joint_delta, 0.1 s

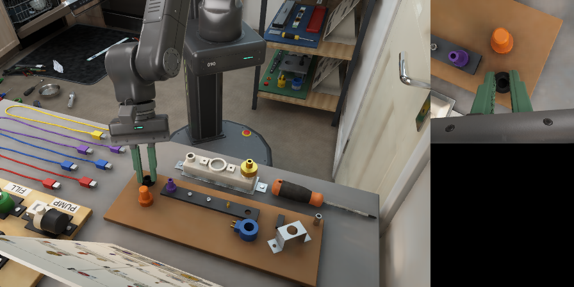R joints 32 56 77 22 24 141, 588 -354 35, 43 -9 -90, -20 -98 0, 16. Torso joints 470. Camera 1055 -367 527, -70 24 -67, 33 94 0

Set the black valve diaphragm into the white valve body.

R498490502493506509496
